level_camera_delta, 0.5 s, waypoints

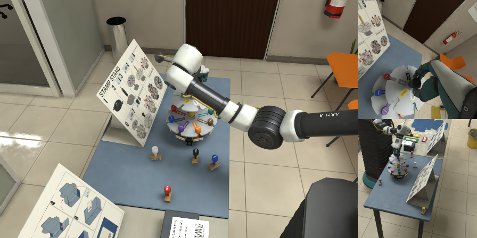R 39 635 793, 0 100 0, 33 0 95, 25, tips 9 28 123, 25 67 125, 7 69 125, -10 41 57, -21 41 52. Base. Camera 888, -1 71 71, 100 1 0

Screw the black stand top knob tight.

R501500500500473501485t511517495i497491498m499491497r499502499l500501500 B500500500
